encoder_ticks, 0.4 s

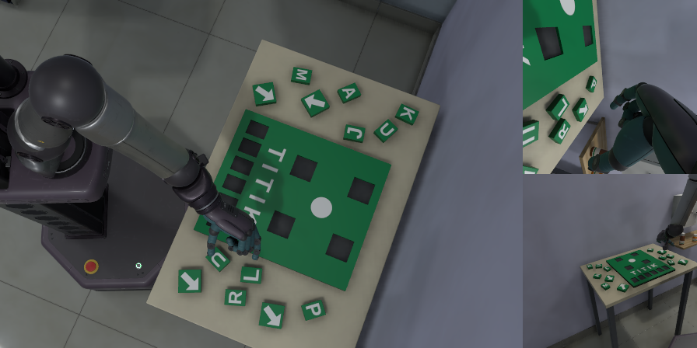R joints 17 27 2 134 46 -42 -77, 422 -222 147, -8 -72 -69, 99 -11 0, 55, tips 15 -2 124, 15 91 125, 6 43 75, -10 40 66, -21 38 60. Torso joints 707. Base. Camera 479 -350 1395, 0 23 -97, 100 -2 0
2237,2360,2066,3571,2569,1565,1173,55,15,-2,124,15,91,125,6,43,75,-10,40,66,-21,38,60,707,0,0,2048

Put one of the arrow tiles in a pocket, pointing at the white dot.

2367,2501,2050,3649,2260,1403,1373,42,15,6,124,15,86,125,6,43,75,-10,40,66,-21,39,59,707,0,0,2048
